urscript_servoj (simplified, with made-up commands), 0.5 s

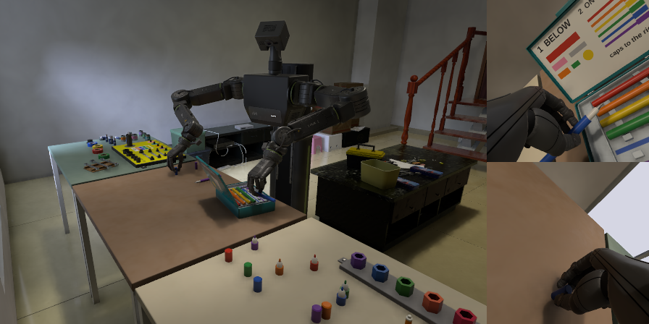R joints 74 51 -101 115 32 -75 97, 505 -204 26, 0 0 -100, 95 -31 0, 6, tips 13 29 105, 20 48 106, 5 47 106, -8 34 55, -18 33 50. L joints 97 65 -116 100 64 -37 40, 561 317 82, 1 0 -100, -98 18 -1, 7, tips 12 -28 104, 20 -48 105, 4 -46 104, -8 -36 47, -19 -35 43. Torso joints 658. Base. Camera 1335 954 517, -71 -64 -31, -67 74 0
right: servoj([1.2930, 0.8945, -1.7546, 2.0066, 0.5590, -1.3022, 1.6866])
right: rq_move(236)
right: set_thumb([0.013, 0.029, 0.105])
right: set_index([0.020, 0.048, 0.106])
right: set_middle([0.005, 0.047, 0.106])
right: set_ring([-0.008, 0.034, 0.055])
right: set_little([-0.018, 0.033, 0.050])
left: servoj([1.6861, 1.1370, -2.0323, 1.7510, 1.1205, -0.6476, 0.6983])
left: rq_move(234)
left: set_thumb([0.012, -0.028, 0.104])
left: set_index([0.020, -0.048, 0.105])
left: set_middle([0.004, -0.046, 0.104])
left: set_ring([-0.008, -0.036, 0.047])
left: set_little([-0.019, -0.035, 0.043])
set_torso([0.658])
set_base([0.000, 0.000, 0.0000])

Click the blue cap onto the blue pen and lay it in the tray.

right: servoj([1.2917, 0.8934, -1.7550, 2.0058, 0.5579, -1.3021, 1.6877])
right: rq_move(255)
right: set_thumb([0.013, 0.038, 0.102])
right: set_index([0.019, 0.045, 0.104])
right: set_middle([0.005, 0.043, 0.103])
right: set_ring([-0.008, 0.034, 0.052])
right: set_little([-0.017, 0.033, 0.047])
left: servoj([1.6709, 1.1311, -2.0108, 1.7667, 1.1482, -0.6348, 0.7697])
left: rq_move(255)
left: set_thumb([0.012, -0.042, 0.099])
left: set_index([0.019, -0.043, 0.103])
left: set_middle([0.004, -0.036, 0.099])
left: set_little([-0.018, -0.035, 0.043])
